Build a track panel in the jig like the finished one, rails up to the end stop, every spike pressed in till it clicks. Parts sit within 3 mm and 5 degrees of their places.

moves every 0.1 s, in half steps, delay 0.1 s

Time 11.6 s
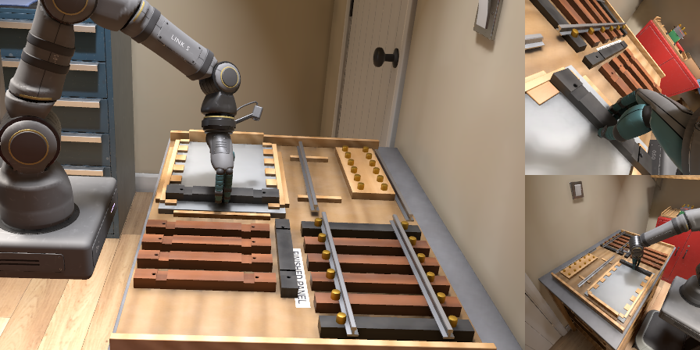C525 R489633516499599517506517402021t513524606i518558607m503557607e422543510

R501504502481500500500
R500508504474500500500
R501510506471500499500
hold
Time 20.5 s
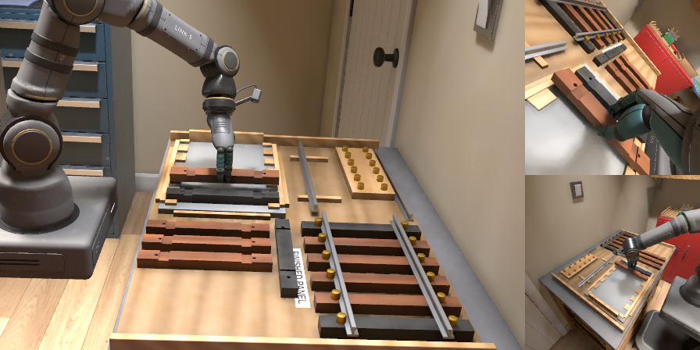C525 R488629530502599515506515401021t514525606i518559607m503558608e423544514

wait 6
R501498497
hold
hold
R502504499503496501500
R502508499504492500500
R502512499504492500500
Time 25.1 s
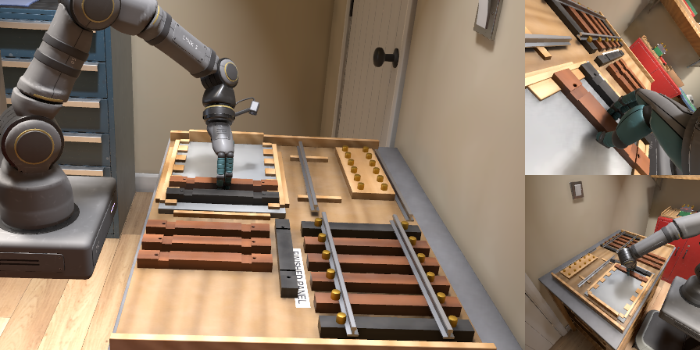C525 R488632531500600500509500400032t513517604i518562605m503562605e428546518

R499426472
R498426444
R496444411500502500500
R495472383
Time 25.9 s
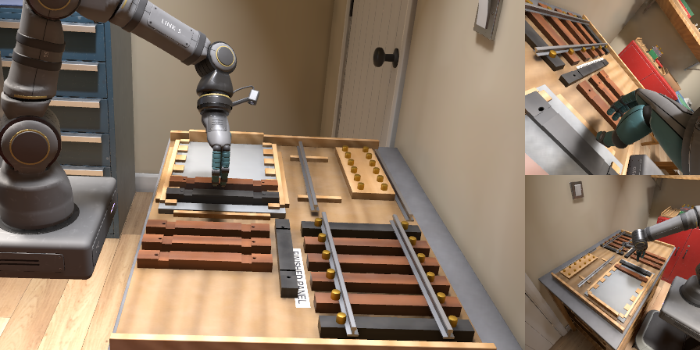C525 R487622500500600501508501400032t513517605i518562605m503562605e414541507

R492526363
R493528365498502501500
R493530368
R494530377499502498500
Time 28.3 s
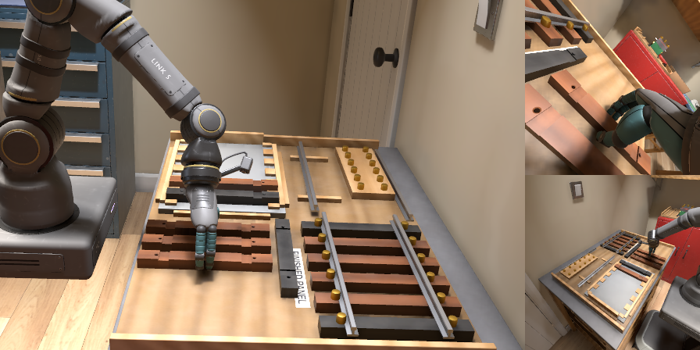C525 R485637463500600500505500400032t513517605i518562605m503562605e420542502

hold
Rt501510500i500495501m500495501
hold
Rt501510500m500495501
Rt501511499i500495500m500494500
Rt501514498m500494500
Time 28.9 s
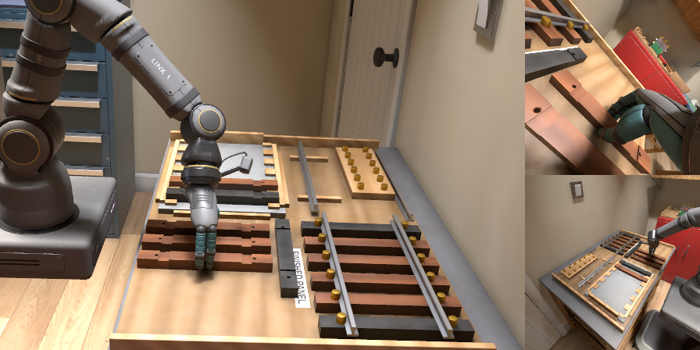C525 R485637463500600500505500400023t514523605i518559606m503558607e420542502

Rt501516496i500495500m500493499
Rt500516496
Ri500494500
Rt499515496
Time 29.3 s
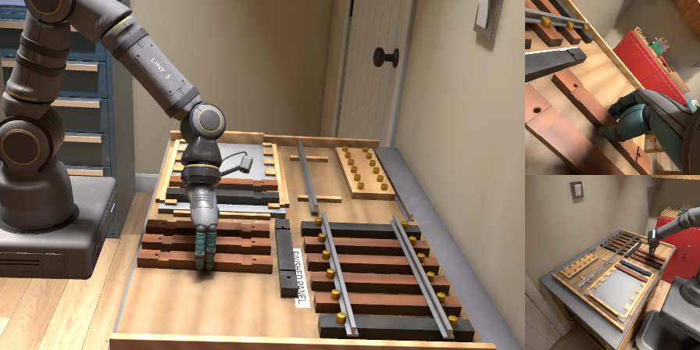C525 R485637463500600500505500400021t514525606i518560607m503558608e420542502

hold
hold
R501484502
R500462507
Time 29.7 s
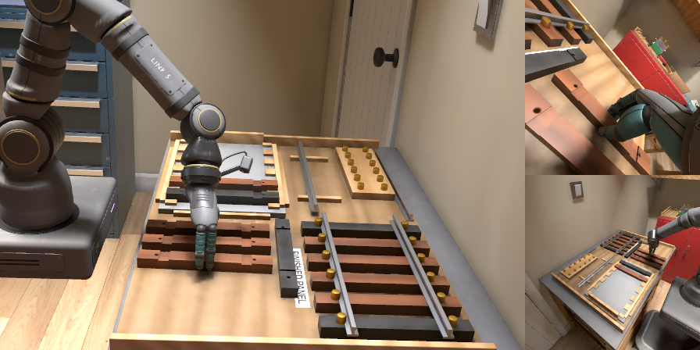C525 R485637463500600500505500400021t513526606i519560608m503559608e420542502

R503438531503500501500
R504424559504500500500
R505434591504500500500
R504452616506500499500
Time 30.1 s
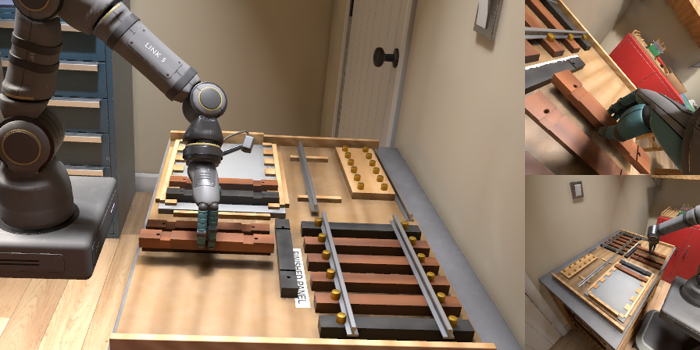C525 R485626471501600501505501400021t513526606i519560608m503559608e413540503

R505472629507500500500
R505486636507500500500
R506494638507500500500
R507500639509500499500
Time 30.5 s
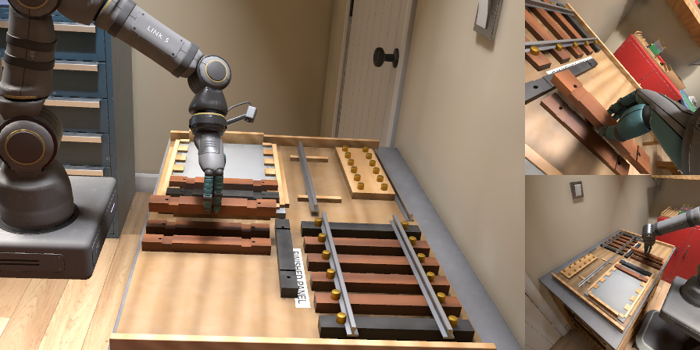C525 R486623492501600505505505400021t513526606i519560608m503559608e412540505

R507500639509500499500
R506500638509500499500
R506500638507500500500
R506500638509500499500
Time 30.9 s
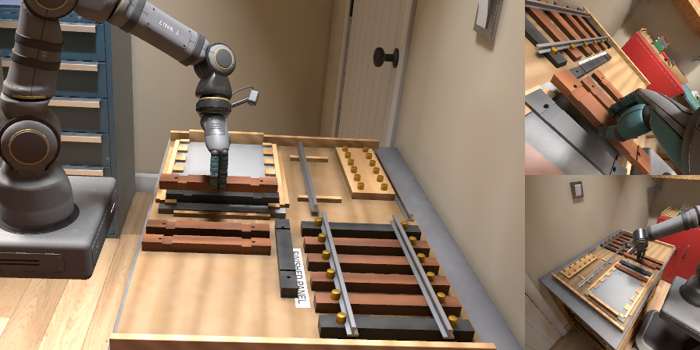C525 R487623515502600509505509401021t513526606i519560608m503559608e416541509

R505504636509500499500
R506508631509500499500
R506516614507500500500
R503524592
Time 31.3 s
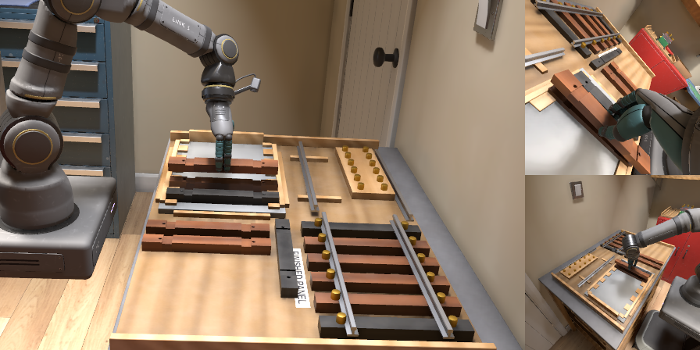C525 R488624536502599513505513401021t513526606i519560608m503559608e423544515

R502530560504500500500
R501528532
R500520512
hold
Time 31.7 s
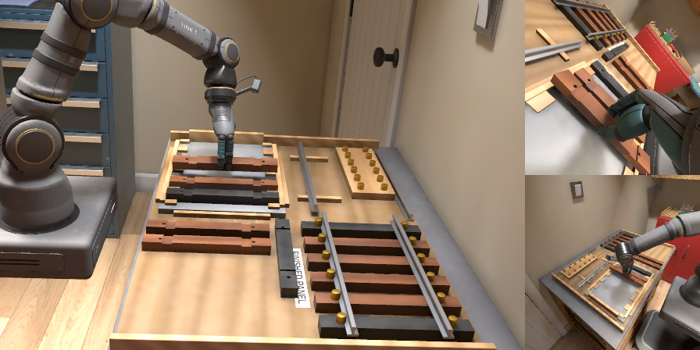C525 R488628544502599514505514401021t513526606i519560608m503559608e427546519

R502504499
hold
hold
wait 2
R500504500500496500500
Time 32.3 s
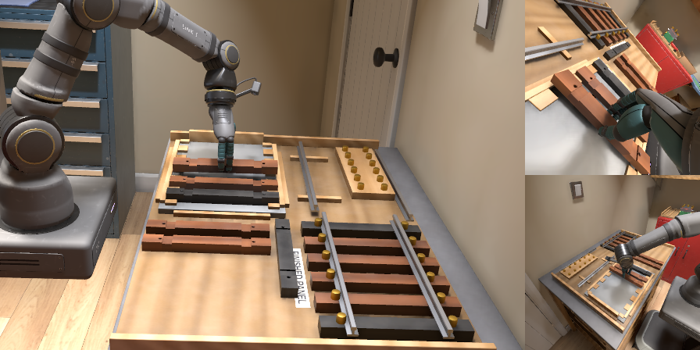C525 R488629545502599515505515401021t513526606i519560608m503559608e427546519

R501510502497494499500
R501512502
R500512500
R497508499
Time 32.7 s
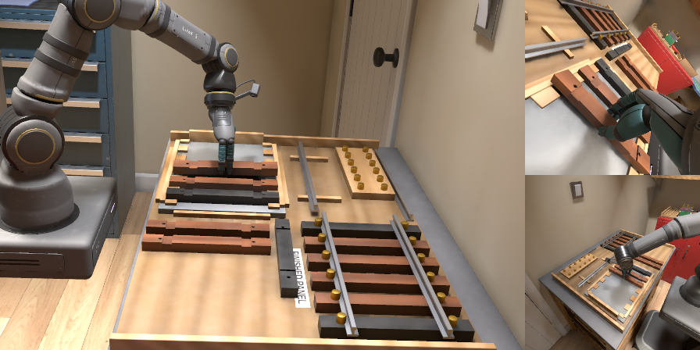C525 R488631545502599514508513401021t513526606i519560608m503559608e428547519

R496506498
R496504498
R497502499499500503500
R499502498
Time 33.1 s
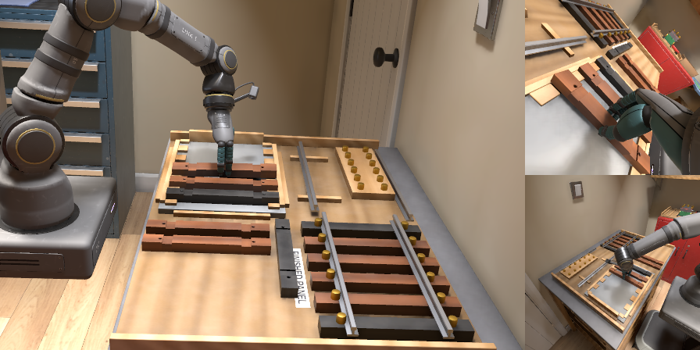C525 R488632545502599513508513401021t513526606i519560608m503559608e428547520

R501502497
R501504494499500503500
R503502493
R502504496491500501500
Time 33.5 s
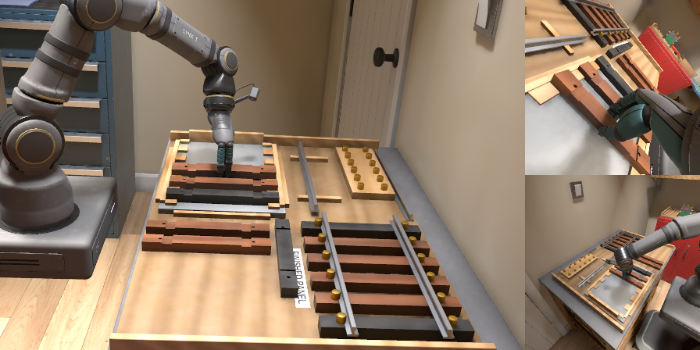C525 R488632545500599513508513401021t513526606i519560608m503559608e428547520

R501506502481500500500
R500508504473500498500
R501510506471500499500
hold
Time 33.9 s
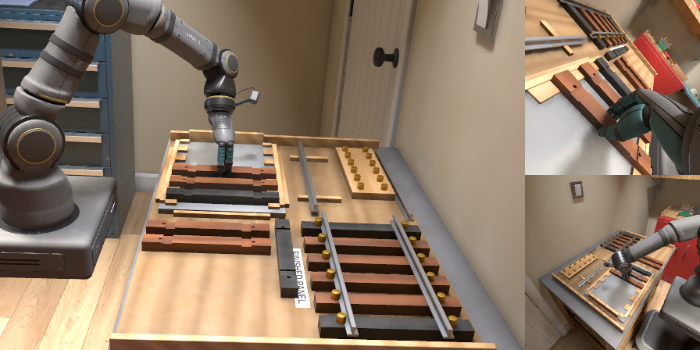C525 R488634545501600501508501400021t513525606i519559608m503559608e431550524

R501504502488500500500
hold
hold
hold
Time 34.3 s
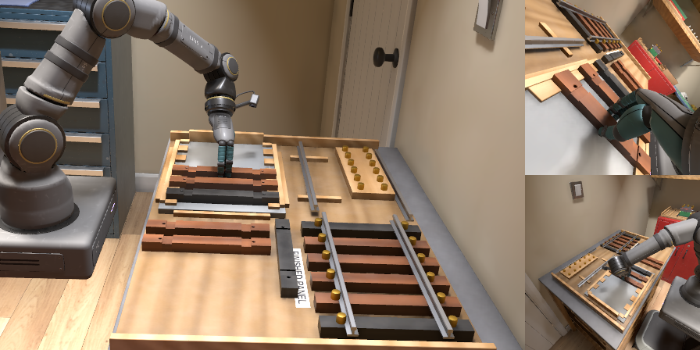C525 R488634545501600496508496400022t513524606i519559608m503559608e433551525

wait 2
Rt499502499i500497499m500496499
Rt500499500i500499500m500499500
Ri500501500m500501500
Rt500499500i500502500m500502500
Rt500499500i500503500m500503500
Rt500498500i500503500m500503500
Rt500494499i499505498m500505498
Rt500494499i499503498m501503498
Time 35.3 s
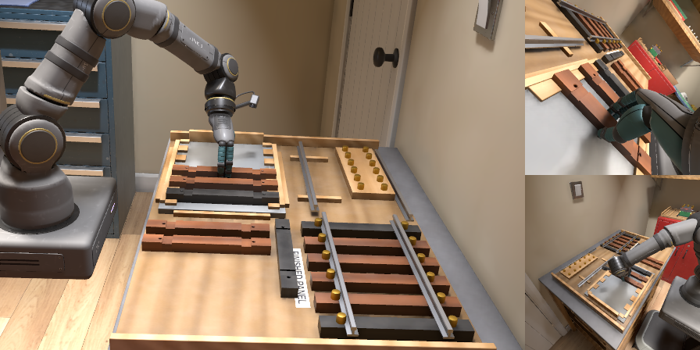C525 R488634545501600496508496400029t513521606i518563607m503563608e433551525

Ri499500498m501500498
Rt500498499i500498499m501498499
R502488499
R502470499i500498500
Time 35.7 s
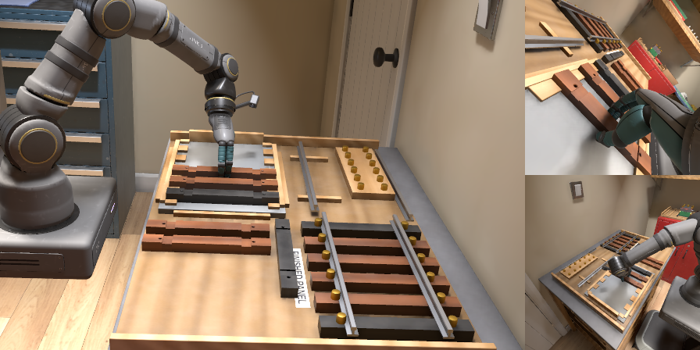C525 R488633545501600496508496400033t513517604i518563605m504562606e432551525

R500448488m500499500
R499432468t500501500
R497436438i500499500
R496454403503500501500
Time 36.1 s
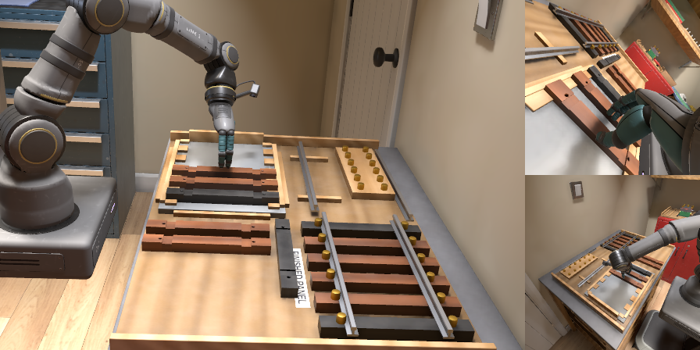C525 R488625542501600496508496400032t513517604i518562605m504562606e428548522

R495476378
R493494365503502501500
R492504359
R492512359
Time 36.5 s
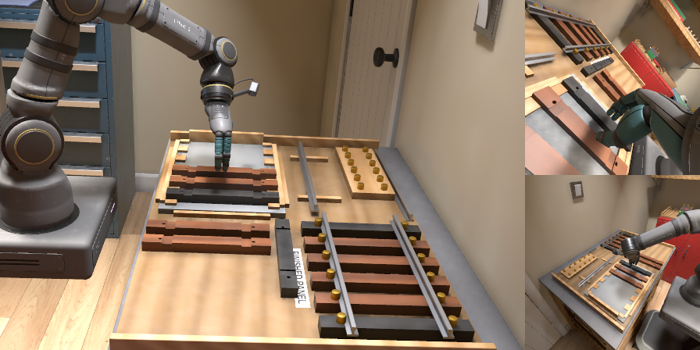C525 R487622522501600498507498400031t513518604i518561605m504562606e420543513

R492516359501502502500
R493522361
R494524362503502501500
R493526365
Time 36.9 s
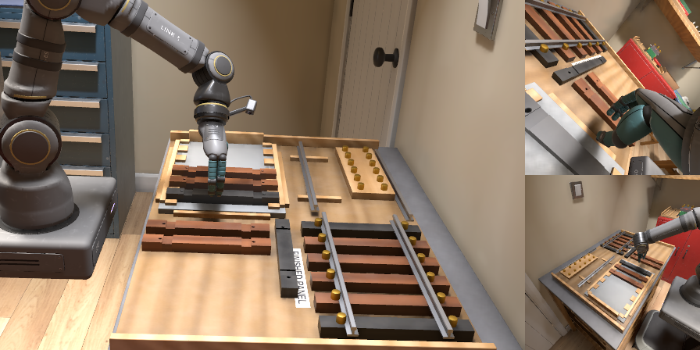C525 R486626499500600499506499400031t513518604i518561605m504562606e415541508

R494526377
R493524391
R496520415500500500500
R497514438
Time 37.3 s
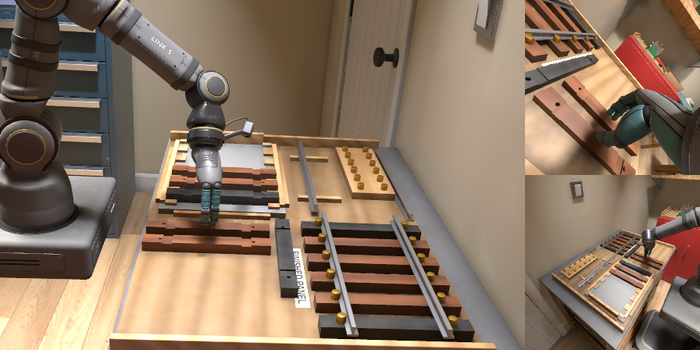C525 R484630480500600500506500400031t513518604i518561605m504562606e414540505

R499508461
hold
R499502491
hold
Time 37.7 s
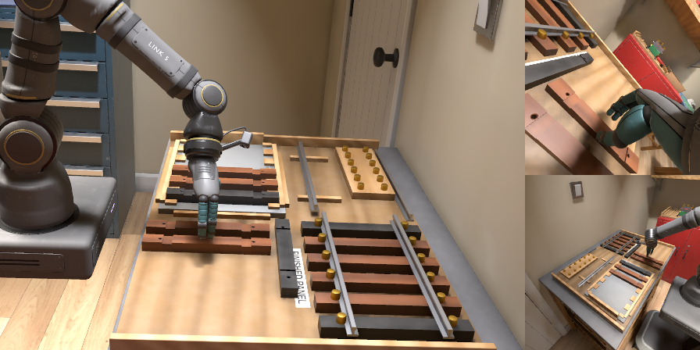C525 R484631476500600500506500400031t513518604i518561605m504562606e415541504

hold
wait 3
R502514499
R502530499
R502538499
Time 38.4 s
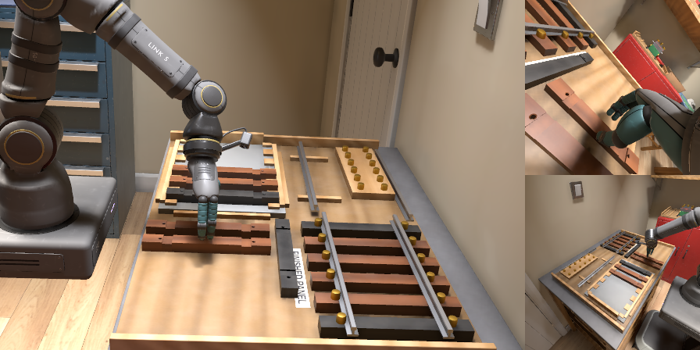C525 R484632476500600500506500400031t513518604i518561605m504562606e416541504

R499536498
R500524500502500499500
hold
hold
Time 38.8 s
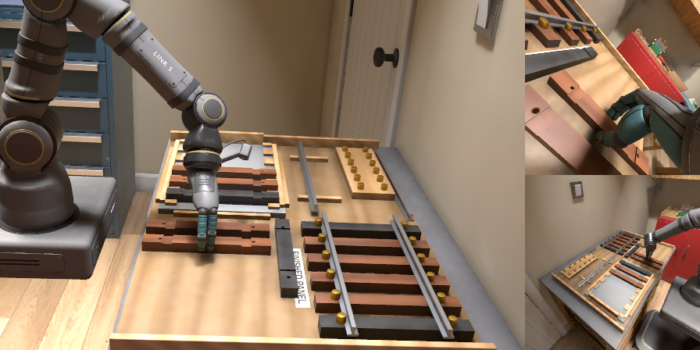C525 R484637476500600500506500400031t513518604i518561605m504562606e418541505

hold
hold
Rt501510501i501495501m499494501
hold
Rt501509500m500494500
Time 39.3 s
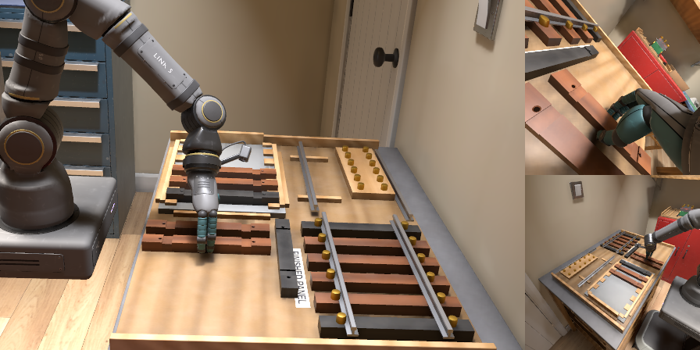C525 R484637476500600500506500400023t513522606i518559606m503558607e418541505

Rt501510498i499493499m500492498
Rt500511498i499492499m501491498
Rt500513497
Rt500515497
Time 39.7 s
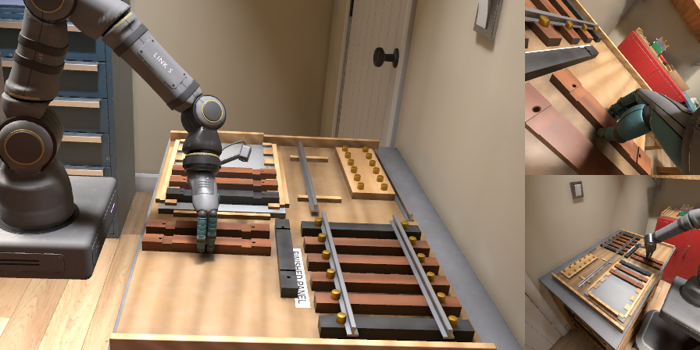C525 R484637476500600500506500400021t514523606i518557607m504556607e418541505

Rt500516497
Rt499517496
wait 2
R501482502
R501462506
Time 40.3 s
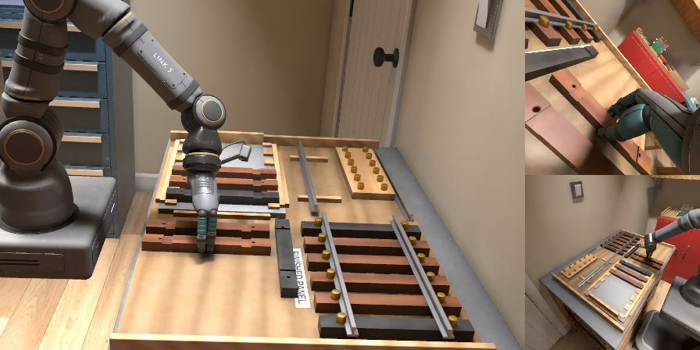C525 R484637476500600500506500400021t513523606i518557607m504557608e418541505

R503436531503500501500
R502424560
R504434594504500500500
R505452617507500500500
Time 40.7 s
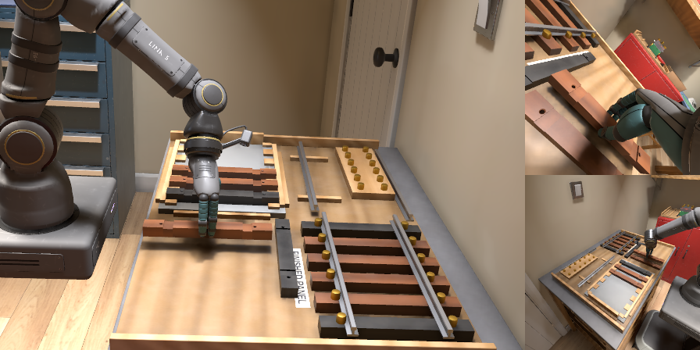C525 R484628482500600501506501400021t513523606i518557607m504557608e412540505

R507472632507500500500
R508486637507500500500
R507496639507500500500
R507500639509500499500
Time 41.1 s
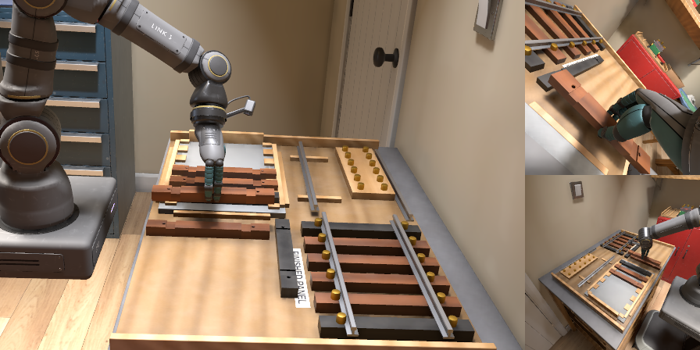C525 R485623503501600504506504400021t513523606i518557607m504557608e414540508

R505500641509500499500
R505500641509500499500
R505500641509500499500
R506500638509500499500
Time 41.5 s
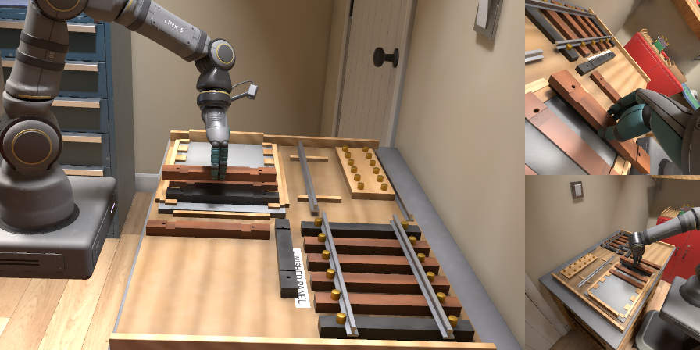C525 R487623529501600509506509401021t513523606i518557607m504557608e420543513

R505504636509500499500
R506508631509500499500
R505516617
R504524594506500499500
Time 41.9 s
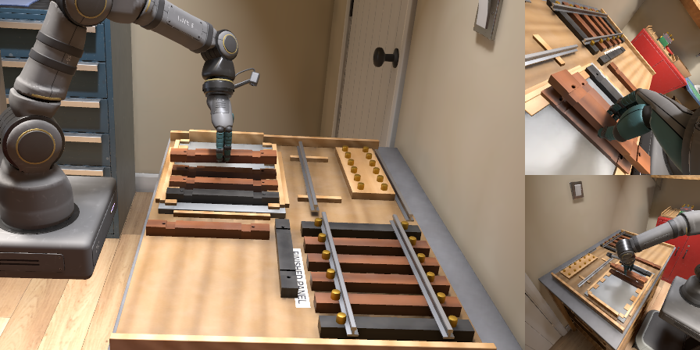C525 R487624548502599513506513401021t513523606i518557607m504557608e427547521

R503530562504500500500e533524526
R501530532
R502520511
R501510502
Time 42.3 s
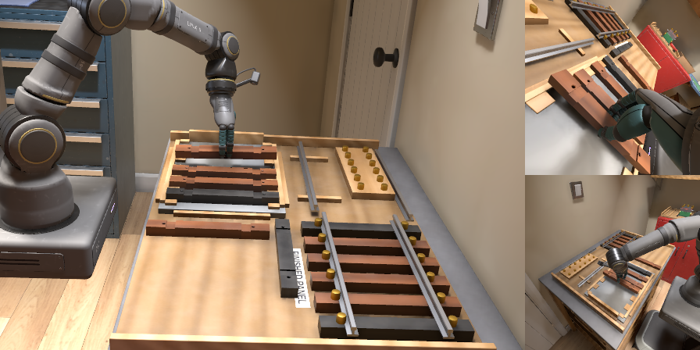C525 R488629558502599515506515401021t513523606i518557607m504557608e432550524

hold
hold
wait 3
R501504497503500501500
R500510496506500501500
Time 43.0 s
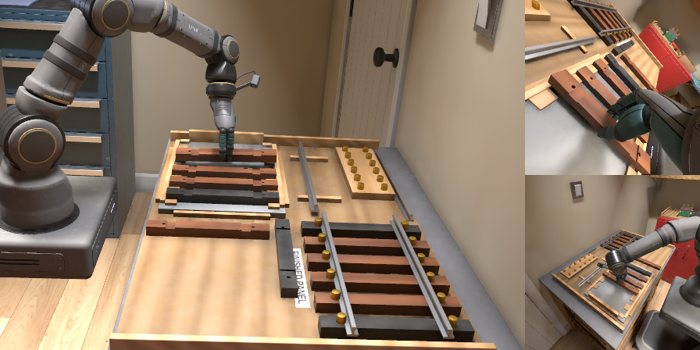C525 R488629558502599515506515401021t513523606i518557607m504557608e432550524

R500514496
R499512498
R497508499
R494506499
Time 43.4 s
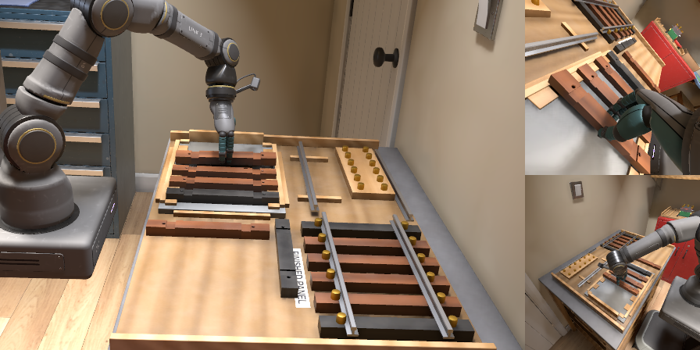C525 R487632558502598517506517402021t513523606i518557607m504557608e432550524

hold
R496502498501500502500
R501502497
R501504497500500504500
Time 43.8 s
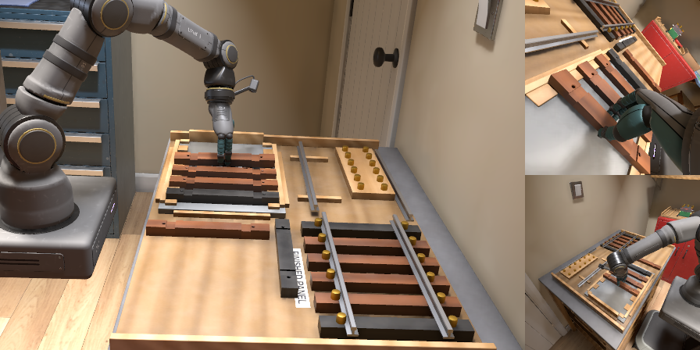C525 R487632558501598518506517402021t513524606i518557607m504557608e432550524

R501502494
R501502494499500503500
R501502497490500499500
R500506500480500498500
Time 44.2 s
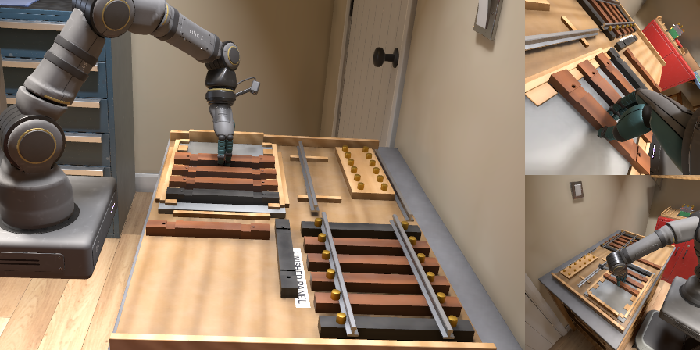C525 R487633558500599517506517402021t513523606i518557607m504557608e433551524

R500508504473500498500
R501510506471500499500
hold
R501504502488500500500
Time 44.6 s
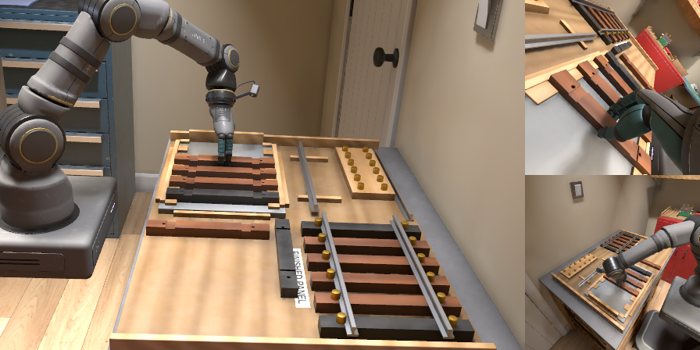C525 R487634559500600504506504400021t513523606i518557607m504557608e435555530

hold
hold
hold
hold
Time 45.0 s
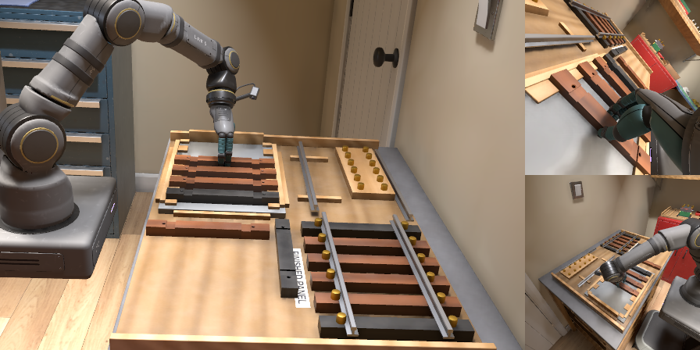C525 R487634559500600500506500400022t513522606i518557607m504557608e436555530

hold
Rt499503499i500497499m500496499
Rt500499500i500499500m500499500
Ri500501500m500501500
Rt500499500i500502500m500502500
Rt500499500i500503500m500503500
Rt500498500i500503500m500503500
R501498497t500494499i500505499m500506499
Ri500503499m500504498
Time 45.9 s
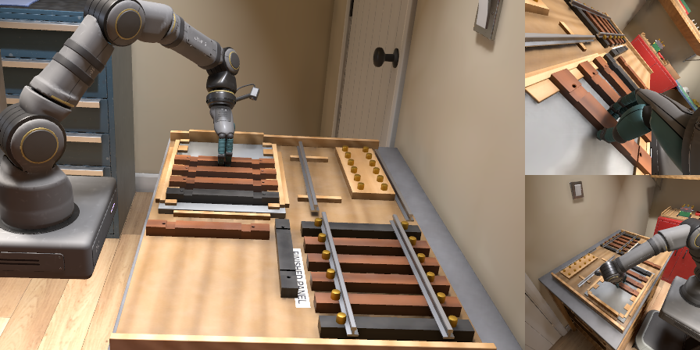C525 R487634559500600501506501400029t513519606i518561607m504561608e436555530

Rt500497499i500501499m500501498
Rt500500499
Ri499499499m500498499
R500488500
R500468500i500499500
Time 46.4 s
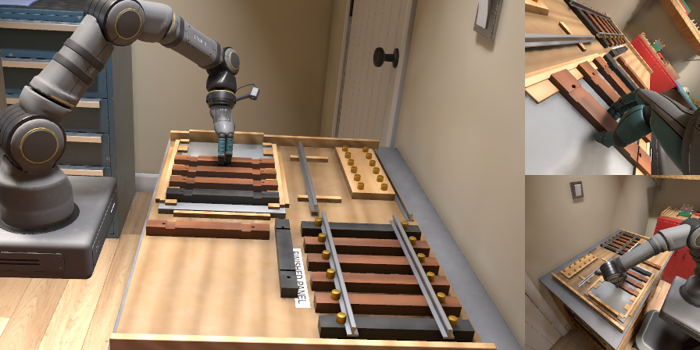C525 R487634559500600500506500400032t513517605i517562605m504562605e436555530

R500444488
R499424472
R498426440
R497444405
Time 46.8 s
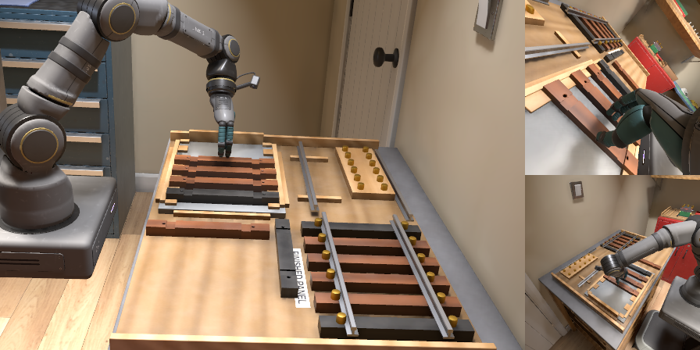C525 R487623554500600501506501400032t513517605i518561606m504562605e432551527

R496470377
R494490362
R494504358
R493512356
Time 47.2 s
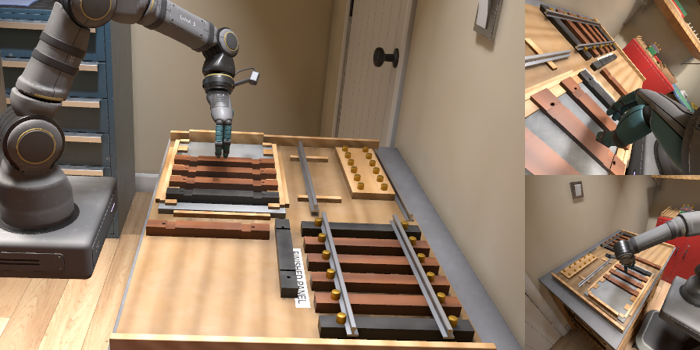C525 R486621535500600501506501400032t513517605i518561606m504562605e424544517

R494520358
R492524359
R493528361
R492530363
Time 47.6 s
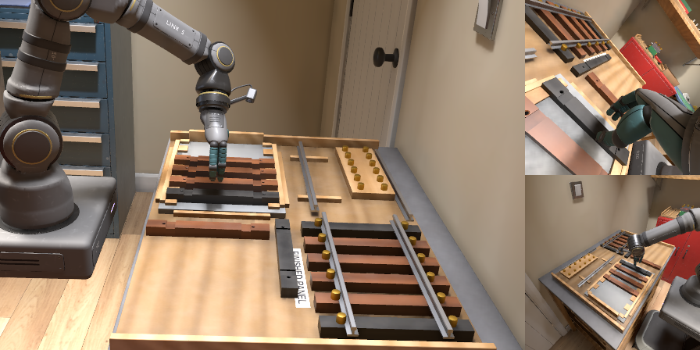C525 R485625510500600501506501400032t513517605i518561606m504562605e417541510

R494530374
R495528390
R497524412
R497518436
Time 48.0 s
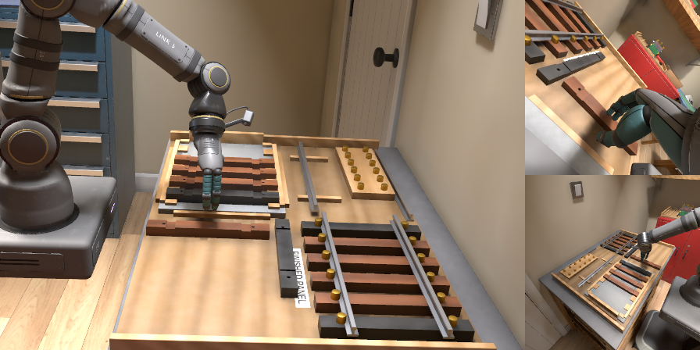C525 R484629494500600501506501400032t513517605i518561606m504562605e415541506

R498512459
hold
hold
hold
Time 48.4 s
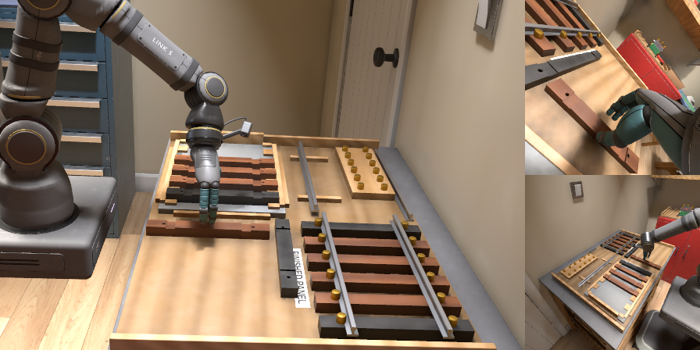C525 R484631489500600501506501400032t513517605i518561606m504562605e415540506

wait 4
R502514499
R502530499
R502540499498500501500
R500538500
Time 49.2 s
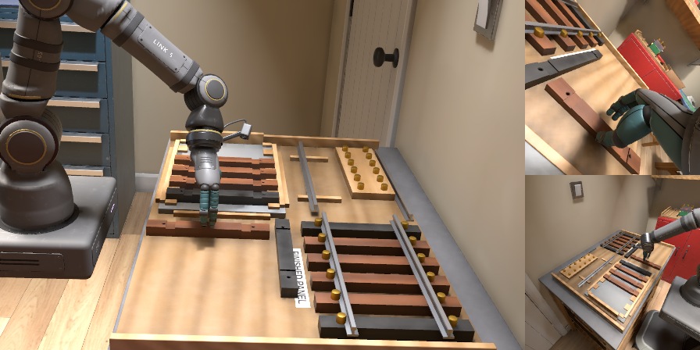C525 R484633489500600500506500400032t513517605i518561606m504562605e417541506

R500526500
hold
hold
hold
